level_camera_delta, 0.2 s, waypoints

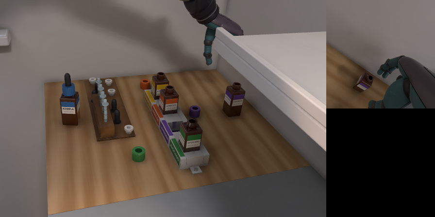R 181 349 826, 9 100 3, 95 -9 31, 58, tips 15 10 125, 23 83 126, 7 83 126, -10 41 66, -21 39 59. Base. Camera 534, 4 53 85, 100 -7 0

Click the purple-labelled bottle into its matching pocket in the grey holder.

R551527515501500494501t500500500i501500500m500500500r500500500l500500500 B500500500
